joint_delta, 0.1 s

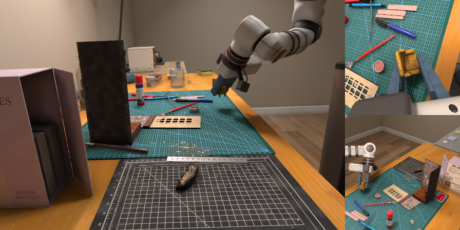R joints -24 8 113 -29 -99 104, 222 -364 63, -15 -60 -79, -97 24 0, 29. Torso joints 806. Camera 826 76 228, -65 -69 -31, -72 69 -4

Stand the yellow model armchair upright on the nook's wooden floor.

R531486484477534431498
